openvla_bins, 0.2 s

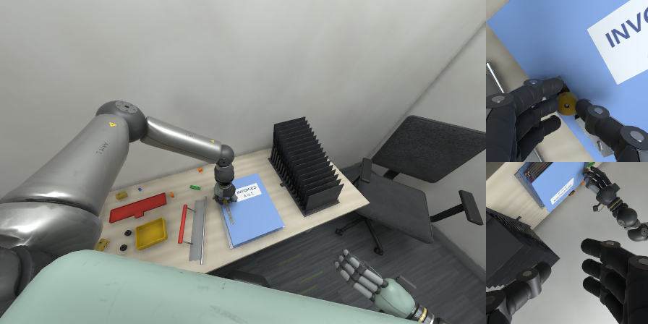R 309 288 485, -56 -43 71, -71 -19 -68, 32, tips 0 -26 145, 23 23 147, 0 24 147, -23 24 146. L -84 181 781, -6 62 78, 95 27 -14, 16, tips 0 18 145, 23 -14 146, 0 -16 146, -23 -13 146. Base. Head 10 50. Camera 797, 0 -64 -77

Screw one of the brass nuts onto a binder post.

128 128 128 128 128 128 65 128 128 128 128 128 128 128 128 128 128 128 128 128 128 128 128 173 185 3 128 128 128 128 128 128 128 128 128 128 128 128 128 128 128 128 128
